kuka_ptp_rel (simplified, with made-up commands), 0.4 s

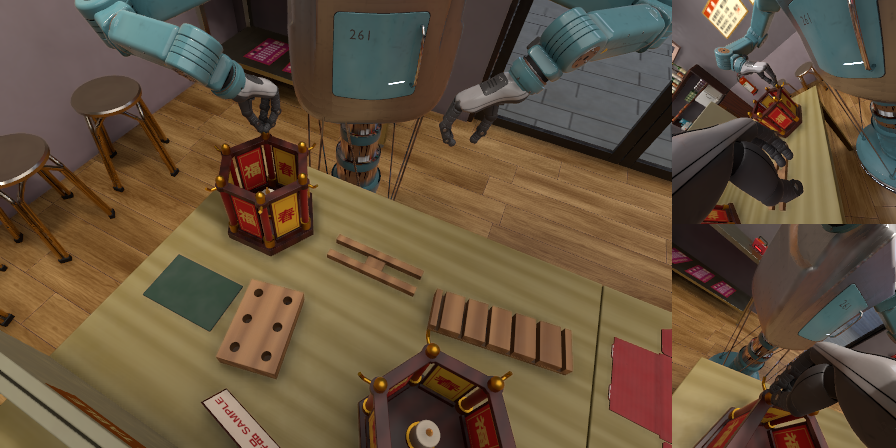R joints 44 71 -42 128 113 -89 -77, 269 -254 1000, 0 0 -100, -61 79 0, 0, tips 15 42 124, 24 50 126, 6 48 123. L joints 81 59 -75 125 102 -63 -30, 359 141 1033, 0 0 -100, 2 100 0, 30, tips 15 -25 125, 24 -69 125, 7 -69 125. Torso joints 344. Base. Camera 907 -156 1500, -60 6 -80, 7 100 3

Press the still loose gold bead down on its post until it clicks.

R: PTP_REL {A1 -1.26, A2 0.02, A3 -0.60, A4 -0.76, A5 -1.20, A6 0.80, A7 -1.48}
R: SET_thumb({thumb_x 0.3, thumb_y 3.5, thumb_z -1.4})
R: SET_index({index_x -0.9, index_y -2.2, index_z -0.7})
R: SET_middle({middle_x 0.6, middle_y -2.4, middle_z -1.3})
L: PTP_REL {A1 0.11, A2 -0.18, A3 0.01, A4 -0.10, A5 0.00, A6 -0.10, A7 0.13}
L: GRIP(30.2)
